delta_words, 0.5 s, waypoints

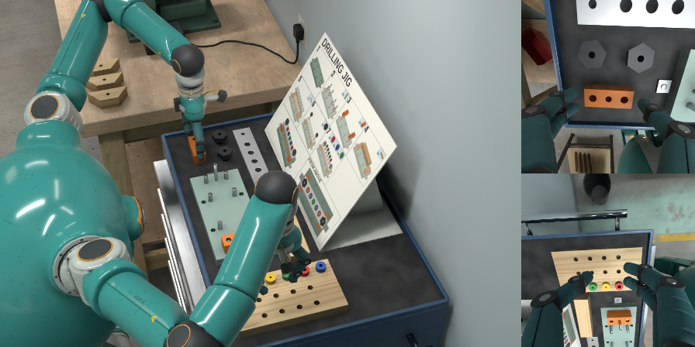R 11 1182 963, 0 100 1, -96 1 -28, 43, tips 0 -30 146, 12 30 146, -12 29 147. L -177 1271 1468, 0 100 1, 26 1 -97, 84, tips 0 51 146, 12 -50 147, -12 -50 147. Base. Camera 1313, -1 69 73, 100 2 0

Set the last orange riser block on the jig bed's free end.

R right 0t500500500i500500500m500501500 L down 17 near 1 tipaway 0 open 1t500500500i500500500m500500500 B500500500
